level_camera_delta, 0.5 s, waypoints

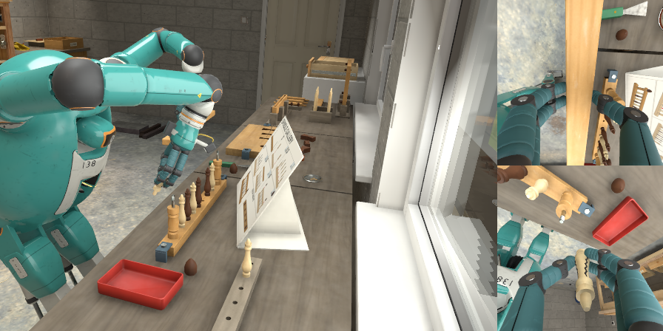R -185 387 933, -42 89 -16, 35 0 -94, 11, tips 0 -14 144, 12 14 146, -12 14 146. L -175 387 1440, 1 100 1, 97 -1 -23, 30, tips 0 22 144, 12 -25 146, -12 -25 146. Base. Camera 594, 2 35 94, 100 -6 0

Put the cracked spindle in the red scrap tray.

R466528372497559529489t500521490i500483493m500483493 L500500500500500500485t500475489i500523492m500524491 B500500500
